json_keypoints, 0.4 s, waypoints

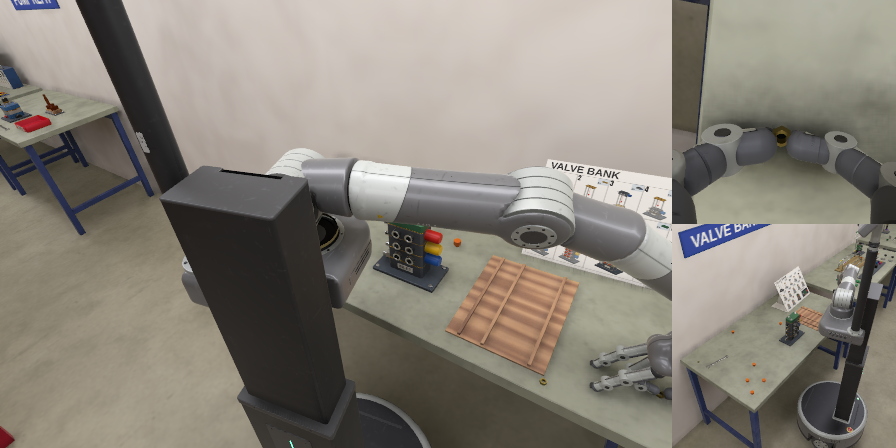R 208 -697 0, 0 1 -100, 2 100 1, 6, tips 0 -17 158, 30 115 165, 0 12 160, -30 114 165. Base. Camera -457 -360 860, 71 40 -59, 41 -90 -12
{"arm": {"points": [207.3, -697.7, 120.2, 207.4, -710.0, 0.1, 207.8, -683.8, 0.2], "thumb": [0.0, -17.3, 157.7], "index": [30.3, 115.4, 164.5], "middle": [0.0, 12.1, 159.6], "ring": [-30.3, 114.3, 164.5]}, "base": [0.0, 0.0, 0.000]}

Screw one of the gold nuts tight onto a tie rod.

{"arm": {"points": [209.8, -690.6, 156.8, 209.9, -700.4, 36.8, 210.3, -680.4, 36.9], "thumb": [0.0, -12.8, 155.8], "index": [30.3, 104.5, 171.5], "middle": [0.0, 5.6, 156.7], "ring": [-30.3, 106.3, 170.0]}}
